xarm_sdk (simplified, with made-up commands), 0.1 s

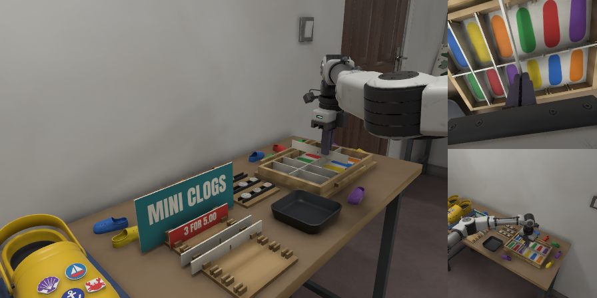R 732 -394 73, 3 -2 -100, -37 -93 1, 2. Base. Camera 632 492 385, 40 -85 -33, -91 -41 -3
arm.set_servo_cartesian([732.1, -393.6, 72.6, 179.7, -2.3, -21.7])
arm.set_gripper_position(16)
base.move(0.0, 0.0, 0.0)

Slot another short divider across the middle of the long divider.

arm.set_servo_cartesian([732.3, -392.9, 64.0, 180.0, -2.5, -21.7])
arm.set_gripper_position(1)
